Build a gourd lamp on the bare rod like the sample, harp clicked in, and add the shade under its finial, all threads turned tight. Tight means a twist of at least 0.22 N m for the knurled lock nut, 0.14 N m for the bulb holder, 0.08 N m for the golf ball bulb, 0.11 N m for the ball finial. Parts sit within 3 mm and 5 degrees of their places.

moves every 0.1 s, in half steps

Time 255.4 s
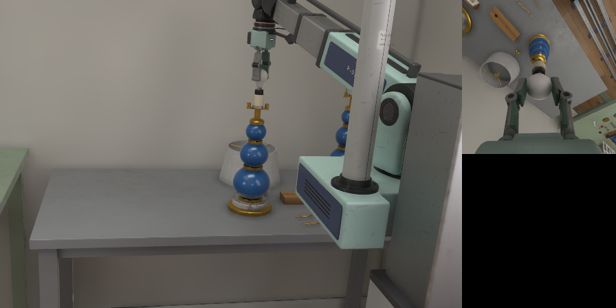C517 R529560679500600500451500413043e540511658

R500502500500500500500
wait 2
R500502500500548500500
R500502500500598500500
R500502500500636500500
R500502500500650500500
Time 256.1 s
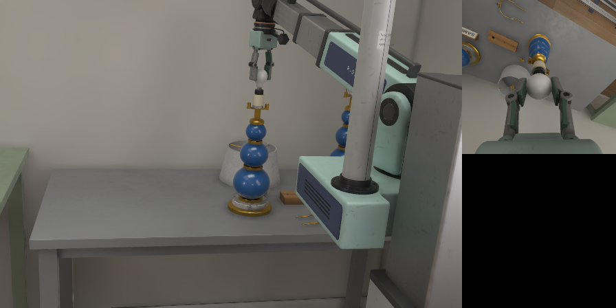C517 R529561679500600500415500448043e540511657

R500502500500654500500
R500502500500656500500
R500502500500658500500
R500502500500658500500
R500502500500658500500
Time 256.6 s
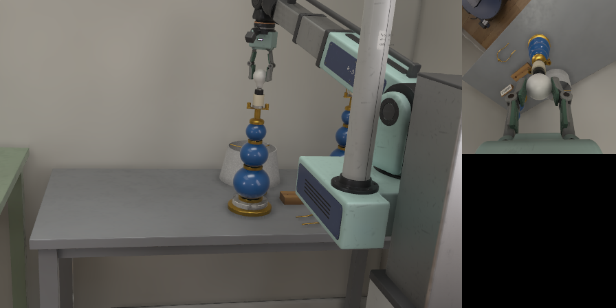C517 R529561679500600500415500552043e540511658

R500502500500656500500
R500502500500656500500
R500502500500656500500
R500502500500658500500
R500502500500658500500
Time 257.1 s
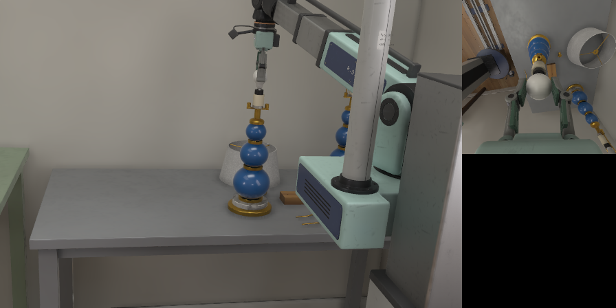C517 R529561679500600500507500600043e540511658

R500502500500658500500
R500502500500648500500
R500502500500608500500
hold
R500502500500524500500
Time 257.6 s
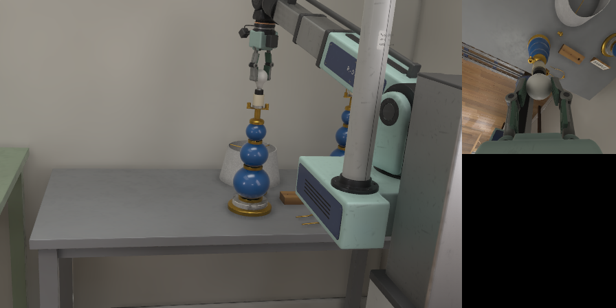C517 R529561679500600500576500565043e540511658

R500502500500508500500
hold
hold
hold
R500502500500500500510
hold
